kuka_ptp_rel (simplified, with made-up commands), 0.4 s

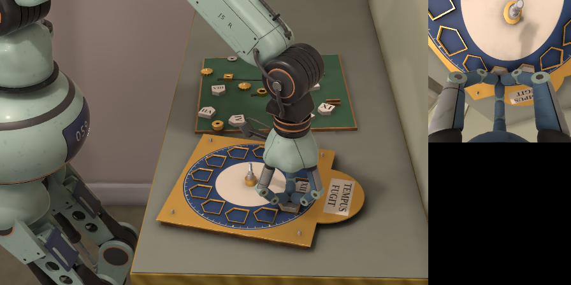R joints 25 49 71 4 54 -59, 548 -262 34, -1 1 -100, 85 53 0, 7, tips 0 -12 131, 10 6 131, -9 5 131. Torso joints 287. Base. Camera 597 -1147 781, -16 80 -57, 99 16 -5

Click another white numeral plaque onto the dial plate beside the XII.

PTP_REL {A1 -0.03, A2 0.70, A3 0.01, A4 0.03, A5 -0.71, A6 -0.03}
GRIP(8.7)
